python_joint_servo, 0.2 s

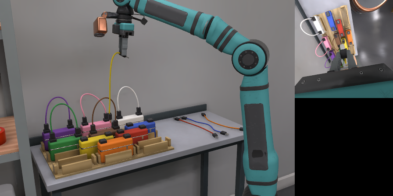R joints -19 1 69 4 106 -49, 603 206 454, 4 9 -100, -93 35 0, 19. Base. Camera -441 1145 645, 67 -69 -27, -72 -69 -3
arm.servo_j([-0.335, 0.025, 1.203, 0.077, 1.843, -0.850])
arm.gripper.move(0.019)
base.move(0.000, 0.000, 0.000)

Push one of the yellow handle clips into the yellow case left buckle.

arm.servo_j([-0.385, 0.065, 1.191, 0.078, 1.808, -0.800])
arm.gripper.move(0.000)
